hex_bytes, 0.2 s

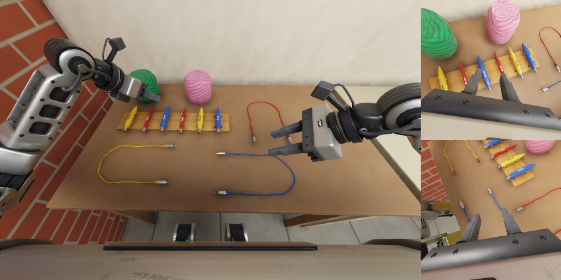R 169 299 208, -59 77 25, 32 -6 94, 46. L -199 293 396, 34 78 52, 84 -1 -54, 41. Base. Head 0 54. Camera 452, 0 81 59, 100 0 0

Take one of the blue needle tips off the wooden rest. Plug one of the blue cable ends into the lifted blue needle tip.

83A66D9EE8C472C76194F7BC7C49158DC6ED6D7A0B800800800800800
